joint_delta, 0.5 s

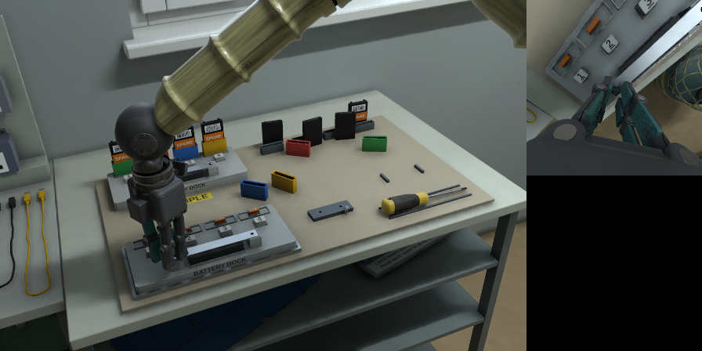R joints 126 -7 44 86 141 54 139, 731 199 77, 0 -1 -100, -99 -17 0, 17. Torso joints 499. Base. Camera 71 503 667, 66 -52 -54, -64 -76 -5

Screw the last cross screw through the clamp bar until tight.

R513601535587424517276513 B500500500
